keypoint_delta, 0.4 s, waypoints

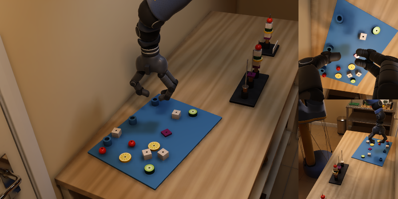R -43 768 1092, 1 100 0, 95 -1 -31, 37, tips 0 -31 159, 15 29 160, -15 29 160. Base. Camera 897, -5 58 81, 100 8 0

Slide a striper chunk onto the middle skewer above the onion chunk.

R366551435500499495493500504t500500500i500500500m500499500 B500500500
